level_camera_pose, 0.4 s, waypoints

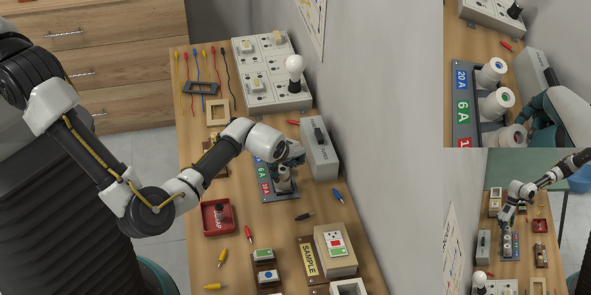R 83 1024 944, 1 100 -1, 52 0 86, 27, tips 15 17 124, 15 76 125, 7 44 74, -10 40 66, -21 39 59. Base. Camera 1093, -5 70 71, 100 7 0
R521756486501600499552500586027t500500500i500500500m500500500r500500500l500500500 B500500500

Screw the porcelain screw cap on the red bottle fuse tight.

R521756486500600499487501599028m500500499
